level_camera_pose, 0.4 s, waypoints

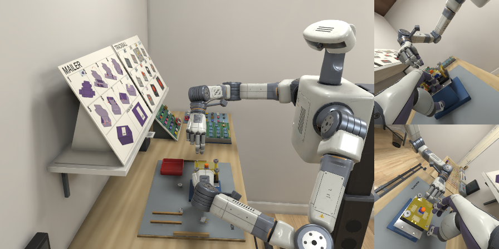R 62 535 1131, -1 100 0, -7 0 -100, 28, tips 15 25 124, 24 69 126, 6 69 125, -10 40 66, -22 39 59. L 87 644 1010, 1 81 59, -4 59 -81, 29, tips 15 -25 125, 24 -68 126, 6 -69 125, -10 -40 66, -21 -39 60. Base. Camera 1579, 1 36 93, 100 -2 0
R516634533499600500493500400028t500500500i500500500m500500500r500500500l500500500 L522661502501581559496559419029t500500500i500500500m500500500r500500500l500500500 B500500500

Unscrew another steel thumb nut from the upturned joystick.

R531639533500600500507500400028r500500499 L522664502502582558497558418014m500512497r499499500l500499500 B500499500
